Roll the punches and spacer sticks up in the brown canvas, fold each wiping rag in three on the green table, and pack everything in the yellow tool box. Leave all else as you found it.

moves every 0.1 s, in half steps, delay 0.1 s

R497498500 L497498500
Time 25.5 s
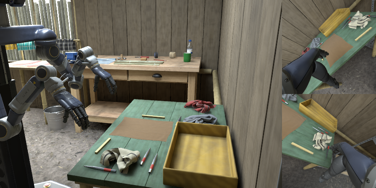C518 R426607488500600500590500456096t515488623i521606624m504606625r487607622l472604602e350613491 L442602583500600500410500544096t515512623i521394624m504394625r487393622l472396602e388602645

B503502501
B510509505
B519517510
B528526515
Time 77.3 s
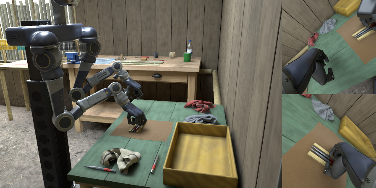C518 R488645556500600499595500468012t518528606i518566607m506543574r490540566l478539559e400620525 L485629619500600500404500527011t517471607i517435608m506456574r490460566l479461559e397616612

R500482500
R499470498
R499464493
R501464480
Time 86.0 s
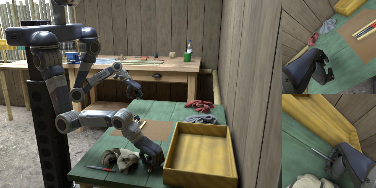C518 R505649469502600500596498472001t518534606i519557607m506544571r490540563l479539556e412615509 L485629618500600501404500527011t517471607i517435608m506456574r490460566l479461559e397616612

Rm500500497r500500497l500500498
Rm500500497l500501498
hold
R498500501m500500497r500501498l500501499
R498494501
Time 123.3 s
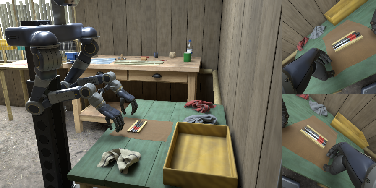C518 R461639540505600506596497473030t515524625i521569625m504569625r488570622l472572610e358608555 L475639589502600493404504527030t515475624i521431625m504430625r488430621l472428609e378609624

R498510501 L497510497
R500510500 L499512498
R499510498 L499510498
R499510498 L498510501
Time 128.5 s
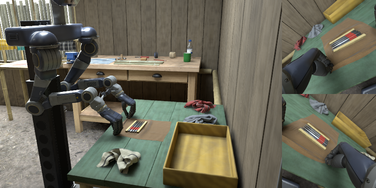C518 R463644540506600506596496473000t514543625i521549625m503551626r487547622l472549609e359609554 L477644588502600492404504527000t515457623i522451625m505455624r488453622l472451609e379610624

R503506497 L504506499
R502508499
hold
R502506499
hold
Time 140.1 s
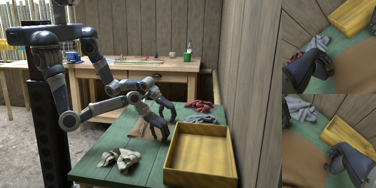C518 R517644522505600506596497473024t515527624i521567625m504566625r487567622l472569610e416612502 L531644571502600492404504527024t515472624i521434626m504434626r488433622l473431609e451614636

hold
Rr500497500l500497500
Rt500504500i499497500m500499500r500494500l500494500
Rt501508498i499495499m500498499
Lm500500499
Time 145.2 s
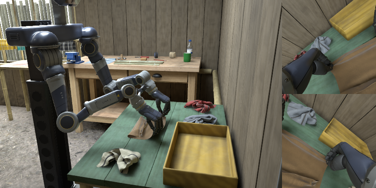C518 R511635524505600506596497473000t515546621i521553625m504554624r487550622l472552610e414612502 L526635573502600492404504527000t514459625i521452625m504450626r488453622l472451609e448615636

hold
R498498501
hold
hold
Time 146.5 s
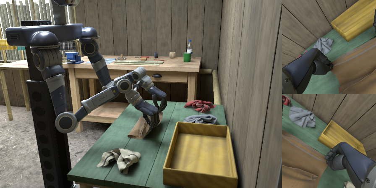C518 R506628525507600505596495472000t515546621i521553625m504554624r487550622l472552610e411614503 L520628575504600492404506526000t514459625i521452625m504450626r488453622l472451609e445616636

R476478505499500496500 L474478507499500498500
R473482508499500496500 L473482508499500496500
R470486508499500496500 L470486511499500496500
R468488509499500496500 L468488509499500496500
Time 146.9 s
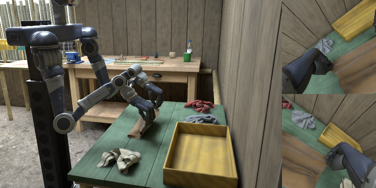C518 R501624526510599505596491473000t515546621i521553625m504554624r487550622l472552610e407616506 L515624576506599491404509526000t514459625i521452625m504450626r488453622l472451609e440618636

R468490509499500496500 L468490509498500494500
R468492509498500494500 L467492510498500494500
R467494510498500494500 L467492510499500496500
R467498510499500496500 L468496509500500494500
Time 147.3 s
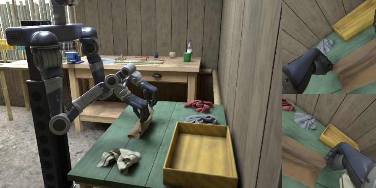C518 R494622528514599503595487473000t515546621i521553625m504554624r487550622l472552610e399619511 L508622578510599489404513526000t514459625i521452625m504450626r488453622l472451609e431620635

R468502509499500496500 L468502509500500494500
R468506509499500496500 L468508509499498496500
R468510509499500496500 L468510509499498496500
R468510509498502494500 L467510510499500496500
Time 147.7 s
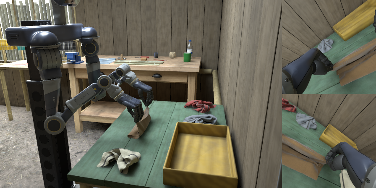C518 R489623530517598503595484473000t515546621i521553625m504554624r487550622l472552610e392620519 L503623580514598489405516525000t514459625i521452625m504450626r488453622l472451609e421621633

R470508511 L467508510499500496500
R473508508497500497500e452490573 L471508509499500496500
R478506506499500496500 L477508507499500496500
R486504505 L486504505e461492483
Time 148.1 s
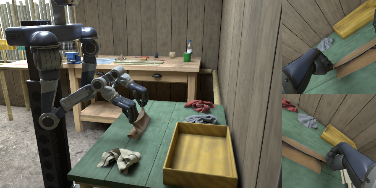C518 R482625532520598501594481472000t515546621i521553625m504554624r487550622l472552610e380620535 L496625582517598488405519525000t514459625i521452625m504450626r488453622l472451609e406620629

R491502502
L498500501
hold
hold
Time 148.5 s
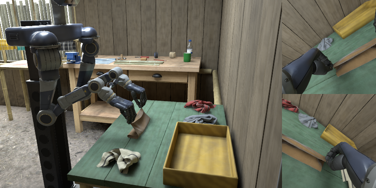C518 R481625532522598501594479472000t515546621i521553625m504554624r487550622l472552610e377619541 L495625582518598488405521525000t514459625i521452625m504450626r488453622l472451609e401619627

hold
L497500500
R496502501 L496502501
R491506502499500498500 L491506502499500498500
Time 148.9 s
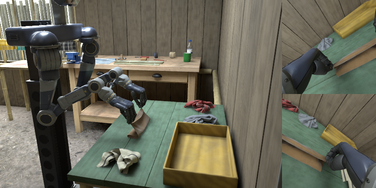C518 R481625532522598501594479472000t515546621i521553625m504554624r487550622l472552610e377619541 L495625582518598488405521525000t514459625i521452625m504450626r488453622l472452609e400619627

R486512505 L486510505
R481514506500500497500 L480514504499500496500
R480518507499500496500 L478518506
R478520506 L478520506500500497500
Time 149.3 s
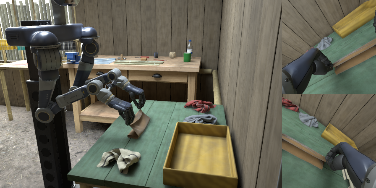C518 R478628533523597501593478472000t515546621i521553625m504554624r487550622l472552610e369615550 L492628583520597487406523525000t514459625i521452625m504450626r488453622l472452609e390615625

R478520506499500498500 L481520506500500497500
R483520504500500497500e466482513 L483522504
R484522503e470486505 L483524504
R487526503e476488505 L484524503
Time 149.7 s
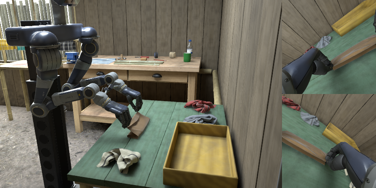C518 R474632534525597500593476472000t515546621i521553625m504554624r487550622l472552610e364611553 L488632584521597487406524525000t514459625i521452625m504450626r488453622l472451609e383612624

R487526503 L487524503
R490522504 L491524502
R491520502500500503500 L494522502
R496518501 L496516501501500502500
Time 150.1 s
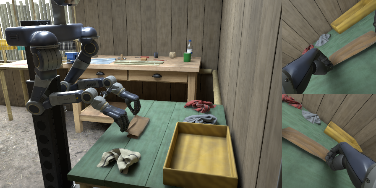C518 R472638535525597500593476472000t515546621i521553625m504554624r487550622l472552610e359608555 L486638585521597487406524525000t514459625i521452625m504450626r488453622l472452609e378609624

R497514500500500503500 L497514500501500504500
R498512501501500504500 L498512501
R500510500 L498510501500500503500
R500506500
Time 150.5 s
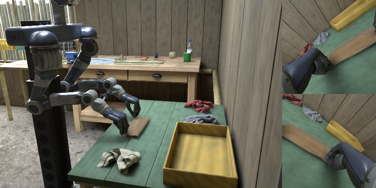C518 R471641535522598501594479472000t515546621i521553625m504554624r487550622l472552610e360609555 L485642585519597487406522525000t514459625i521452625m504450626r488453622l472452609e378609624

L500502500
hold
hold
hold
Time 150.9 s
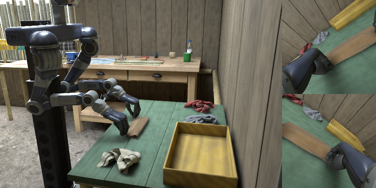C518 R471642535522598501594479472000t515546621i521553625m504554624r487550622l472552610e360609555 L485642585518598487405521525000t514459625i521452625m504450626r488453622l472452609e379609624

Lt503480492m501506497l500499500
Rt501501500i499499499m500501500r500505500l499504500 Lt503489496i500503499m500500499r499494500l499494501
Rt501488502i500508500m500509500r500514501l499511500 Lt502505499i500489501m500489500r500488501l499487501
Rt500480503i500512501m500513501r500517500l500515500 Lt501516500i500480501m500484500r500480500l500481501
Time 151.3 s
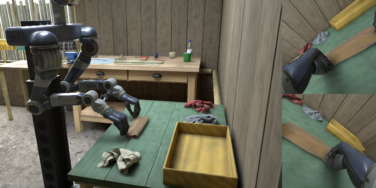C518 R471642535522598501594479472000t515546621i521555625m504555624r487552622l472554610e360609555 L485642585518597487405521525000t514459625i521451625m504448626r487450622l472448609e379609624

Rt500480503i500513501m500513501r500511500l501514500 Lt501518500i500482501m501487500r500486500
Ri500509501r500508499l501510500 Lt500513500i500487500m500490500r501492499l501493499
Lr500494500l501495499
Lr500496500
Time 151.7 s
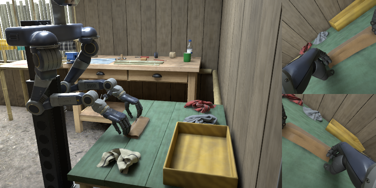C518 R471642535522598501594479472028t515525625i521568626m504569625r487568622l473571610e360609555 L485642585518597487405521525028t515475624i521432626m504432626r488434622l472432610e379609624

hold
hold
hold
R496500501 L496498501
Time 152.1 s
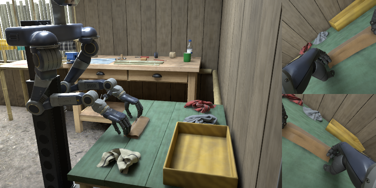C518 R471642535522598501594479472030t515524625i521569626m504569625r487570621l473572610e360609555 L485642585518597487405521525030t515476624i521431626m504431626r487430622l473429609e379609624

hold
R496498501 L496500501
R494498502 L494500502
R493498501 L493498501
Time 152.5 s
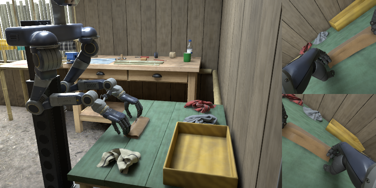C518 R471642535522598501594479472030t515524625i521569626m504569625r487570621l473572610e359608555 L485642585518598487405521525030t515476624i521431626m504431626r487430622l473429609e378608624

R493498501e493502492 L493498501
R494500502e494502490
R496500501e496500495 L496498501
Re498498501
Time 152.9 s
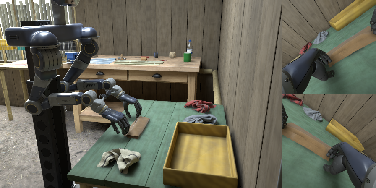C518 R470642536522598501594479472030t515524625i521569626m504569625r487570621l473572610e357608554 L483642585518598487405521525030t515476624i521431626m504431626r487430622l473429609e377608624

hold
hold
L498500501
hold
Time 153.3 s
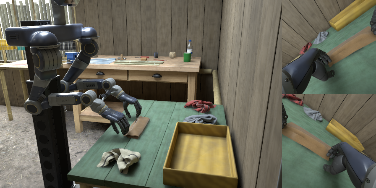C518 R469642536522598501594479472030t515524625i521569626m504569625r487570621l473572610e357608554 L483642585518597487405521525030t515476624i521431626m504431626r487430622l473429609e376608624

hold
hold
hold
R500498500501500502500 L500500500501500502500
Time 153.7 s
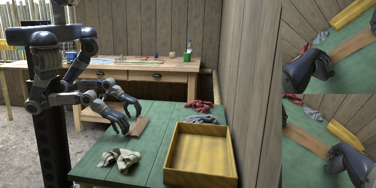C518 R469642536522598501594479472030t515524625i521569626m504569625r487570621l473572610e357608554 L483642586518597487405521525030t515476624i521431626m504431626r487430622l473429609e376608624

R500498500502500506500 L502500499501500504500
R504498502503498513500 L505498496503500513500
R508498503506498522500 L506498492506502522500
R512498505508498527500 L508498491508502527500
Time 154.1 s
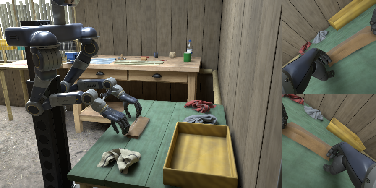C518 R470642536517598502595484472030t515524625i521569626m504569625r487570621l473572610e360610552 L483642585514598489405516525030t515476624i521431626m504431626r487430622l473429609e380610623

R514500504509498532500 L508498491509502532500
R510500502507498529500 L508498493509502529500
R506502500506498522500 L503502495507502523500
R501504502503498513500 L500504497503502513500
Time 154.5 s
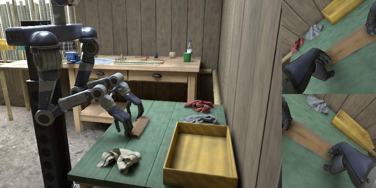C518 R472642537496600508596506473030t515524625i521569626m504569625r487570621l473572610e376619539 L485642583493600495404494527030t515476624i521431626m504431626r487430622l473429609e399618627

R498504501 L497504500
R497502503501500502500
L498502501500500500500
hold
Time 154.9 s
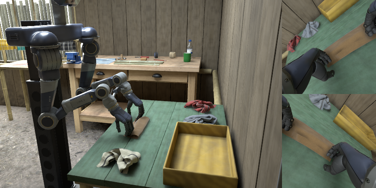C518 R472643537490599510596513474030t515524625i521569626m504569625r487570621l473572610e381620533 L484643583487599497405488528030t515476624i521431626m504431626r487430622l473429609e405620628

hold
R499500498
hold
hold
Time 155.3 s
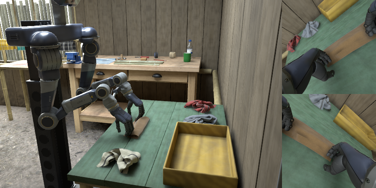C518 R472643537490599510596513474030t515524625i521569626m504569625r487570621l473572610e381620534 L485643583487599497405488528030t515476624i521431626m504431626r487430622l473429609e405620628

hold
R497500503 L497500500
R494500502 L493500501
R490498504 L490498504
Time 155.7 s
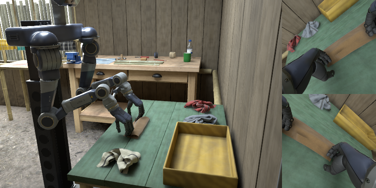C518 R472643537490599510596513474030t515524625i521569626m504569625r487570621l473572610e380620534 L484643583487599497405488528030t515476624i521431626m504431626r487430622l473429609e405620628

R487498503 L487498503
R486500505 L484500503
R484500503 L484500503
R484500503 L486500505
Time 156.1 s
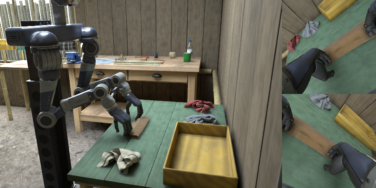C518 R469643538490599510596513474030t515524625i521569626m504569625r487570621l473572610e377619538 L482643584487599497405488528030t515476624i521431626m504431626r487430622l473429609e400619627

R486500505 L486500505
R486500505 L486500505
R484500503 L484500503
R484500503 L484500503e477490488
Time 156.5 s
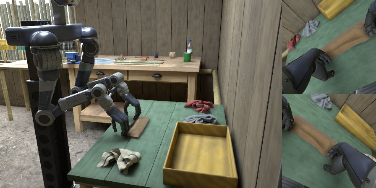C518 R466643538490599510596513474030t515524625i521569626m504569625r487570621l473572610e374618541 L479643585487599497405488528030t515476624i521431626m504431626r487430622l473429609e397618626

R486500505 L486500505
R486500505 L486500505
R487500503 L487500503
R490500504 L490500504
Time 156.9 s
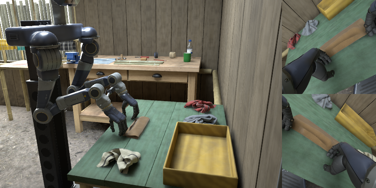C518 R463643539490599510596513474030t515524625i521569626m504569625r487570621l473572610e370616545 L476643586487599497405488528030t515476624i521431626m504431626r487430622l473429609e391615624

R493500504 L493500501
hold
L497498500
hold
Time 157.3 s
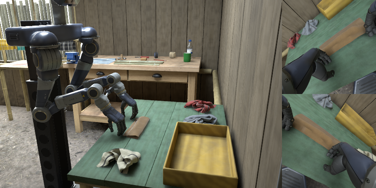C518 R462643540490599510596513474030t515524625i521569626m504569625r487570621l473572610e369616546 L475643586487599497405488528030t515476624i521431626m504431626r487430622l473429609e390615624

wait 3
R500498500 L500498500
R503494497 L506494500
R507490496 L510492499
R511488498 L511490498
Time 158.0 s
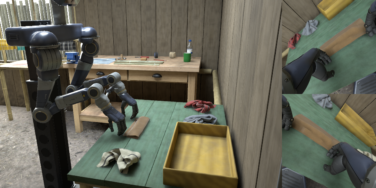C518 R463642539490599510596513474030t515524625i521569626m504569625r487570621l473572610e370616545 L476642586487599497405488528030t515476624i521431626m504431626r487430622l473429609e391615624

R513488497 L514488498
R516490497 L516488497
R517492496 L519492497
R517496496 L519496497
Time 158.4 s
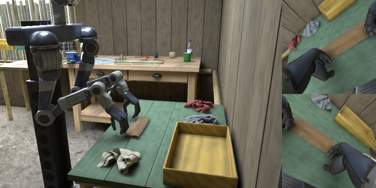C518 R466640539490599510596513474030t515524625i521569626m504569625r487570621l473572610e375618540 L479640585487599497405488528030t515476624i521431626m504431626r487430622l473429609e397618626

R519500494 L520500496
R516502494 L517502496
R512504495 L514504495
R507508499 L509506498
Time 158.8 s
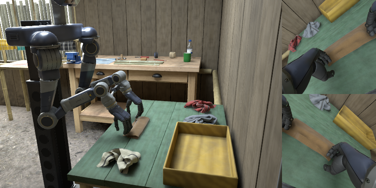C518 R470641537489599510596513474030t515524625i521569626m504569625r487570621l473572610e380620534 L484641584487599497405488528030t515476624i521431626m504431626r487430622l473429609e404619628

R503510500 L503508500
R498508501 L500510500
R497506500 L498508501
R498504501 L498504501
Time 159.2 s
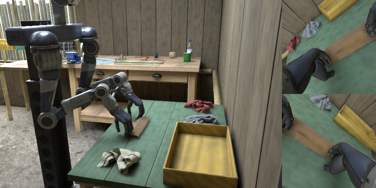C518 R471642537490599510596513474030t515524625i521569626m504569625r487570621l473572610e380620534 L485643584487599497405488528030t515476624i521431626m504431625r487430622l473429609e405620628

R498502501 L498502501
hold
hold
hold
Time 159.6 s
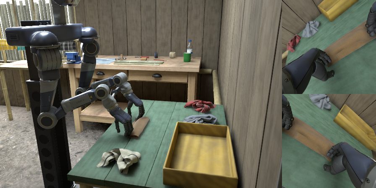C518 R471643537490599510596513474030t515524625i521569626m504569625r487570621l473572610e380620535 L485643584487599497405488528030t515476624i521431626m504431625r487430622l473429609e404619628

hold
R500502500
L500502500
R497502500
R497502500 L498502501
L497502500
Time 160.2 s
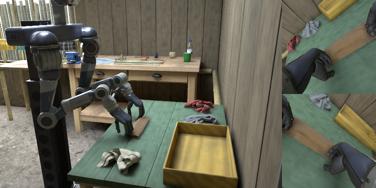C518 R471643537490599510596513474030t515524625i521569626m504569625r487570621l473572610e379620535 L485643584487599497405488528030t515476624i521431626m504431625r487430622l473429609e404619628

L497502500
R498502501 L497504500
hold
R497502500m500501501
